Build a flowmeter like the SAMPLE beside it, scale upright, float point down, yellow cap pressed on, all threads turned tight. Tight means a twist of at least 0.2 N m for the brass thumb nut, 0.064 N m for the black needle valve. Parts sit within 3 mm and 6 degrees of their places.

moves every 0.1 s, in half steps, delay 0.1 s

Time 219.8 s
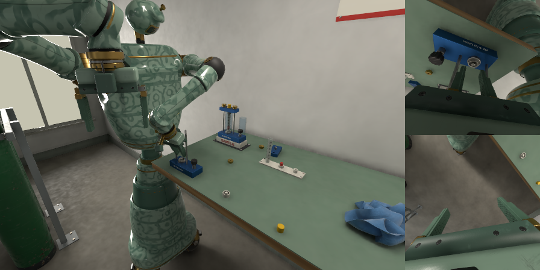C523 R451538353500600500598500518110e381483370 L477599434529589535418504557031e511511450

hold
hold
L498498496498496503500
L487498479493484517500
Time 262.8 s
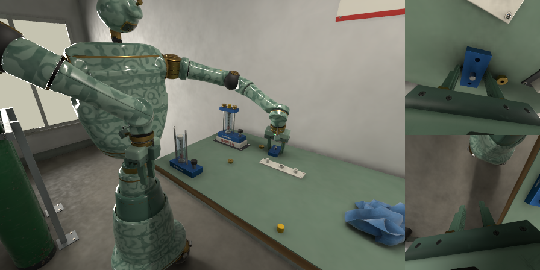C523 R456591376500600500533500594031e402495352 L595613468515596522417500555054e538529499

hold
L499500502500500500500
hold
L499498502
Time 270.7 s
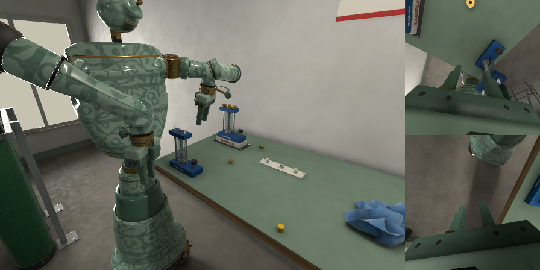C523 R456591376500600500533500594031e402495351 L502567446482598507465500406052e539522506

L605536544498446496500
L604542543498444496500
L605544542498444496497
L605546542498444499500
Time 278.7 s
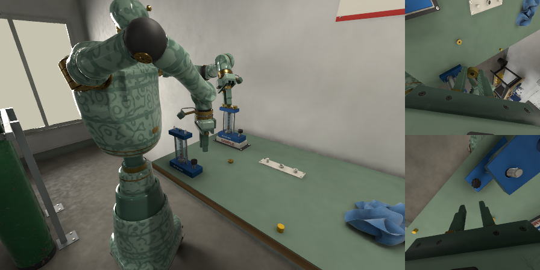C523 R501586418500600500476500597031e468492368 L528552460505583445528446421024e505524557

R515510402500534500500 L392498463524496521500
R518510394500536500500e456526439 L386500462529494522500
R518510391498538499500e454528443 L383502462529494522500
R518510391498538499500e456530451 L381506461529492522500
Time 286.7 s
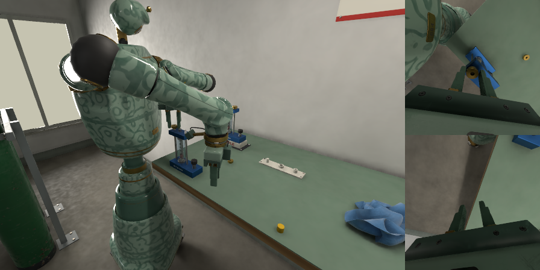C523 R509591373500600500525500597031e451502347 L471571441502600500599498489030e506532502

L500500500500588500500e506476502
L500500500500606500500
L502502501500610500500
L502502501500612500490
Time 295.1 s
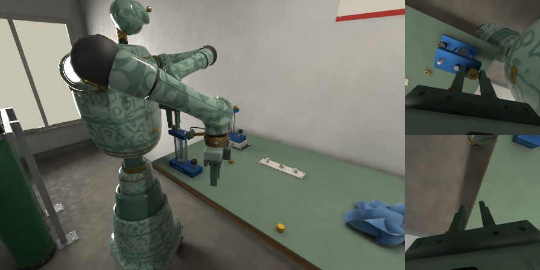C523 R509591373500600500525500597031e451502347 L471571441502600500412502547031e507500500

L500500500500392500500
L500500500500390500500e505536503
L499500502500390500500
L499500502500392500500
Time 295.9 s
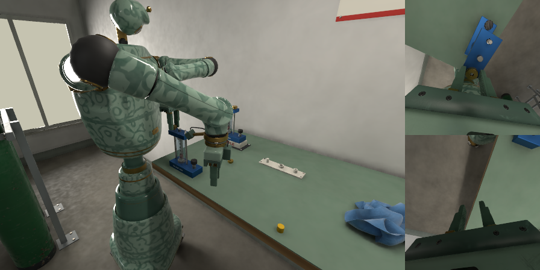C523 R509591372500600500525500597031e451502347 L471571441502600500462501407031e509512502

L499500502498392499500
L499500502501390498500
L500498500500390500500
L498498499500392500500
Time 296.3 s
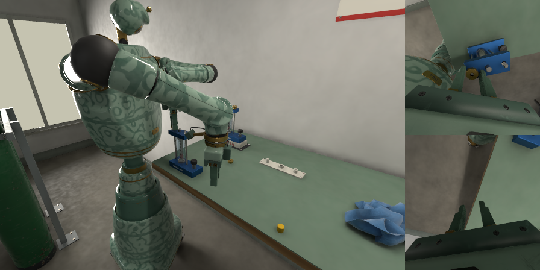C523 R509591373500600500525500597031e451502347 L471571441502600500544499410031e509520502

L500500500500392500500
L500500500501392498500
L500500500501400498500e491538496
L497500501500438500500
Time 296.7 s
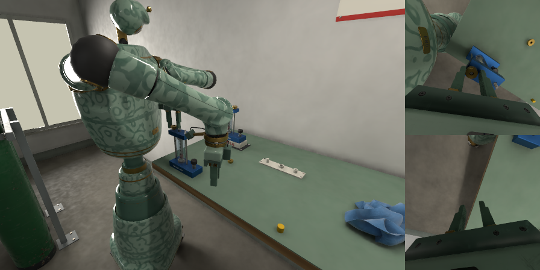C523 R509591373500600500525500597031e451502347 L471571441502600500596498472031e507528502

L499500502500488500488
L499500502500546500500
L500500500500588500500
L500502500500606500500
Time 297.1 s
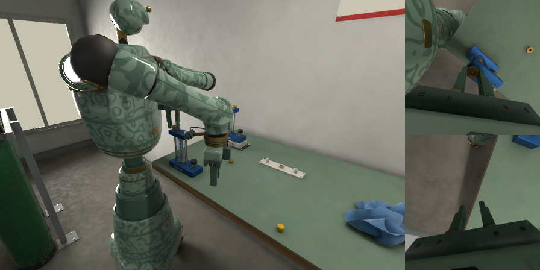C523 R509591373500600500525500597031e451502347 L470571441502600500594498466025e507530502

L503502499500610500500
L503502499500612500490
L503502499500612500500
L503502499498610499500
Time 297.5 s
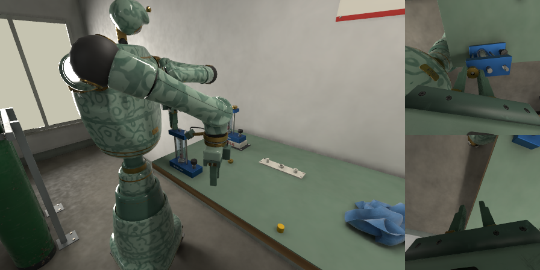C523 R508591373500600500525500597031e451502347 L470571441501600500538500407024e508522502

L504502498498610499500
L502502497498610499500e501468498
L502502497498610499500
L502502497498612499500
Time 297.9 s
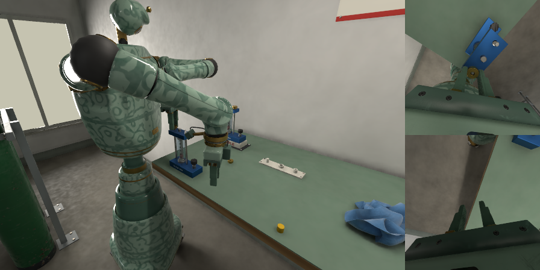C523 R509591373500600500525500597031e451502347 L470571442501600500457501410024e509514502

L502502497498612499500
L501502496498610499500
L501502496500610500500
L501502496499610502500
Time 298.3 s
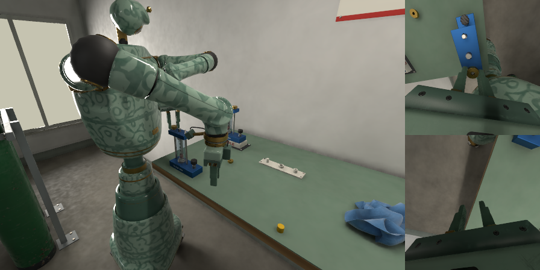C523 R509591373500600500525500597031e451502347 L471571441502600501404502472024e508506501

L501502496499610502500
L501502496497612501500
L499502497497612501500
L499502497499610502500e495482497
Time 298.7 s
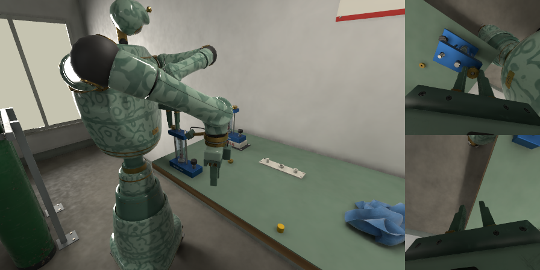C523 R509591373500600500525500597031e451502347 L471571441502600500415502553024e507499500

L499502497499610502500
L498502499499612502500
L498502499499604502500
L498502499500564500500
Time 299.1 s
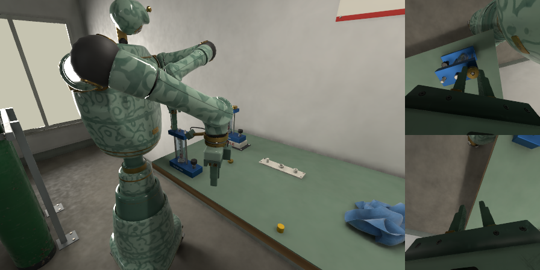C523 R509591373500600500525500597031e451502347 L471571441502600500481500598024e506495500

L497502501498522499500
hold
hold
L496502499500454500510
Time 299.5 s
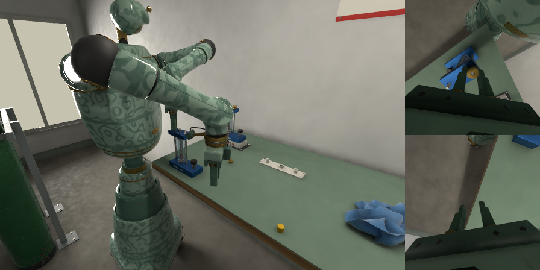C523 R509591373500600500525500597031e451502347 L471571441502600500500500600024e506493499

L496500499500408500506
L498500499500392500500e508526506
L500498500500392500500
L500500500500392500500
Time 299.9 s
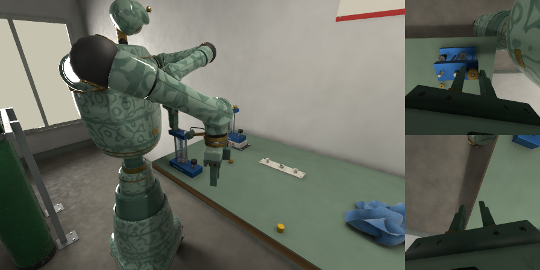C523 R509591372500600500525500597031e451502346 L471571441502600500439501579030e506497500

L499500502501390498500
L499500502501390498500
L498498499498392499500e505532503
L500498500498392499500
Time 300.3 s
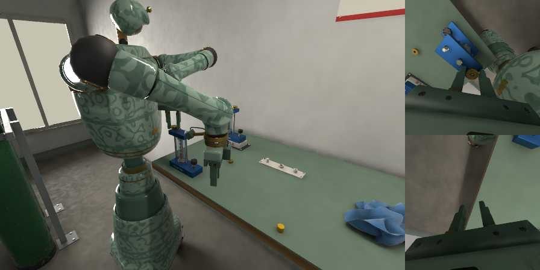C523 R509591373500600500525500597031e451502346 L471571441502600500400502507030e508502501

L499500502501392498500
L499500502501392498500
L500500500500392500500
L500500500500392500500
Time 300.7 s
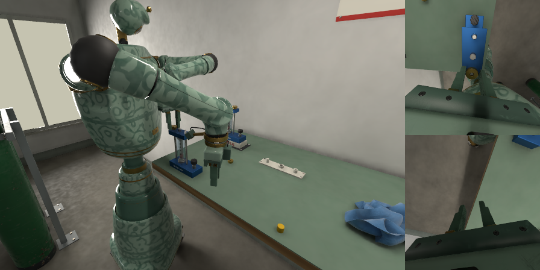C523 R509591372500600500525500597031e451502347 L471571441502600500428501431030e509508501

L500500500501390498500e500538500
L498500499501390498500
L498500499500392500500
L499500502500394500500
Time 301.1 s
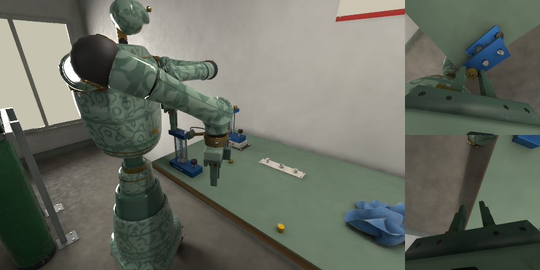C523 R509591373500600500525500597031e451502347 L471571441502600500504500400030e509516502

L499500502501392498500
L500498500501390498500
L500498500498392499500
L500500500498392499500
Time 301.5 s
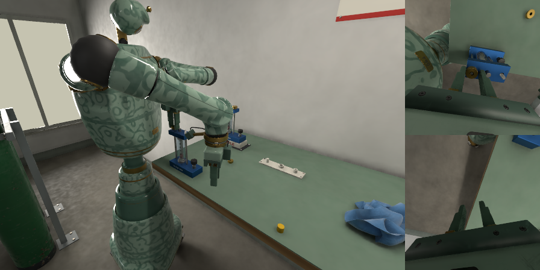C523 R509591373500600500525500597031e451502347 L471571441502600500577499436030e508524502

L499500502500400500500e491540496
L498500499500438500500
L498500499500486500488
L499500502500544500500
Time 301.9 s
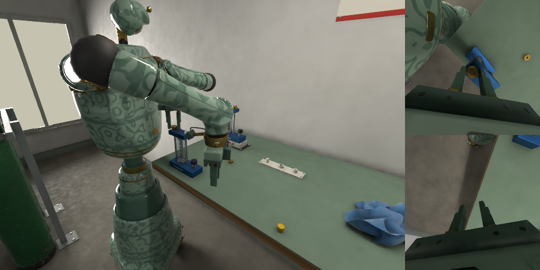C523 R509591373500600500525500597031e451502346 L471571441502600500599498489030e507531502

L500502500500590500500
L502502501500608500500
L502502501500610500500
L503502499501610498490
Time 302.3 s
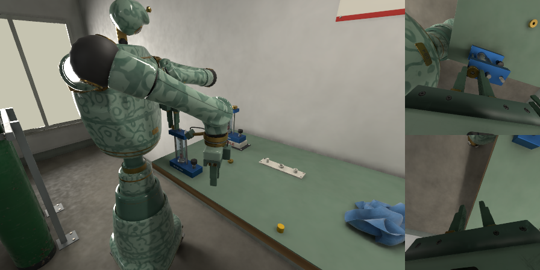C523 R509591373500600500525500597031e451502347 L470571441501600500573499431025e508526502

L503502499501612498500
L504502498500612500500
L504502498500612500500
L504502498498610499500
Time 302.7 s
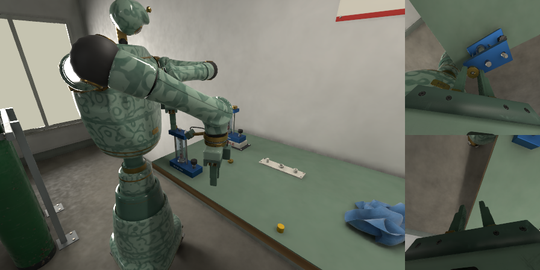C523 R509591373500600500525500597031e451502347 L470571441501600501497501400025e509517502

L505502496498610499500e500472500
L503502495498612499500
L503502495497612501500
L503502495497612501500
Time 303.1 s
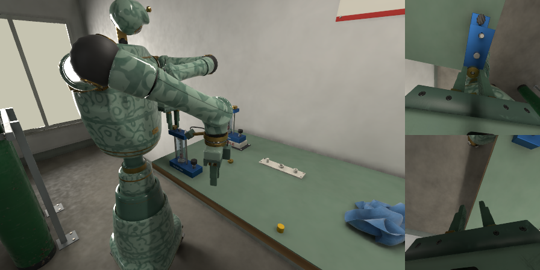C523 R509591373500600500525500597031e451502347 L470571442502600501424502435025e509510501

L503502495497610501500
L502502494497610501500
L502502494497612501500
L501502496499612502500
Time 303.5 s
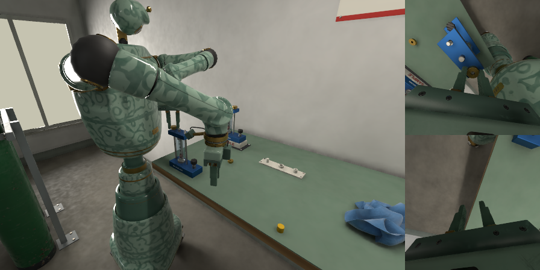C523 R509591373500600500525500597031e451502347 L471571442502600501401502513025e508503501

L501502496499610502500
L499502497499612502500
L499504497497612501500
L498504499497610501500
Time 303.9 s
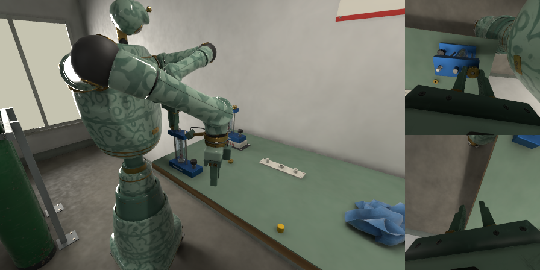C523 R509591373500600500525500597031e451502347 L471571441502600501444501583025e507497500

L498502499500602500500
L497502501500566500500
L497502501
hold
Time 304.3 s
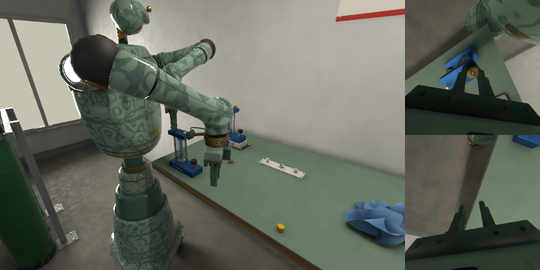C523 R509591372500600500525500597031e451502347 L471571441502600500499500600025e505493499

hold
L496502499500456500510
L496500499500410500506e506520502
L496500499500394500500
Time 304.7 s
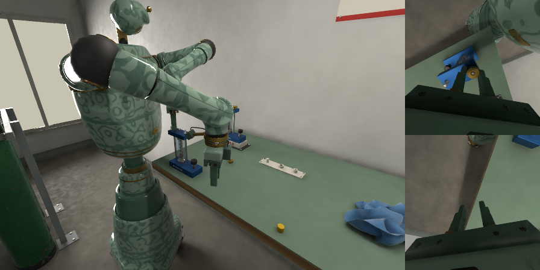C523 R509591373500600500525500597031e451502347 L471572441502600500476500597035e505493499

L499500502500394500500
L499500502500394500500e507526504
L500498500501394498500
L500498500501394498500
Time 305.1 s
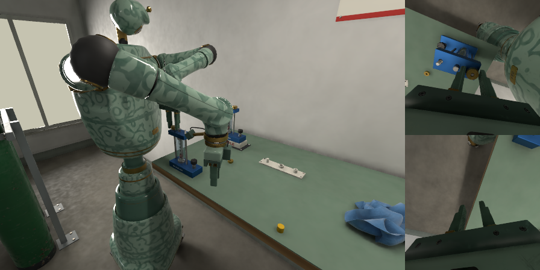C523 R509591373500600500525500597031e451502347 L470572441501600500413501549031e507499500

L499500502501394498500
L499500502499394497500e505532503
L498500499498394499500
L500500500500394500500
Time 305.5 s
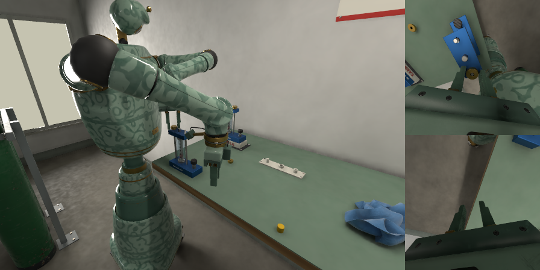C523 R509591373500600500525500597031e451502347 L471572441502600500405502470031e508504501

L500500500500394500500
L500498500501394498500
L499500502501394498500
L498500499500394500500
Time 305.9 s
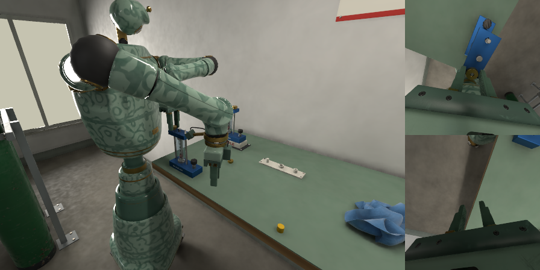C523 R509591373500600500525500597031e451502347 L471571441502600500457501410031e509511501

L500500500500394500500
L499498502501394498500e499540502
L499500502501394498500
L498500499500394500500
